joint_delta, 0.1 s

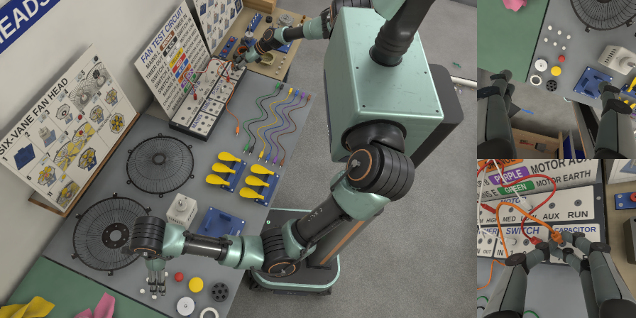R joints -18 48 56 118 -26 31, 380 -617 883, 66 2 -75, -23 -95 -23, 0, tips 0 -6 144, 12 14 148, -12 -3 142. L joints 25 17 88 16 -114 89, 531 340 1079, 0 0 -100, 0 -100 0, 126, tips 0 75 145, 12 -74 147, -12 -74 147. Torso joints 931. Base. Camera 355 581 2070, -1 -51 -86, -100 -5 5

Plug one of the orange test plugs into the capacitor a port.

R503496495498501496500t500525485i500465480m500487492 L499501502501499501500 B500500500
